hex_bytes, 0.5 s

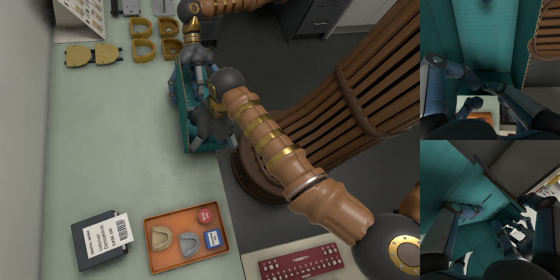R 49 740 493, 17 60 -78, 13 -80 -58, 34, tips 0 -33 178, 79 13 178, 0 20 179, -86 1 180. L 81 724 328, -4 100 0, 59 2 81, 0, tips 0 -16 168, 35 0 132, 5 -29 127, -36 2 143. Base. Camera 1624, 11 91 40, 99 -12 0

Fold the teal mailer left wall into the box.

8087FF7F6800800800C798008008008008008008008008008008008007DE7FB91FA355C1834FFF8008868848008008007ED7E880A7FD7DE7BF8007FE804
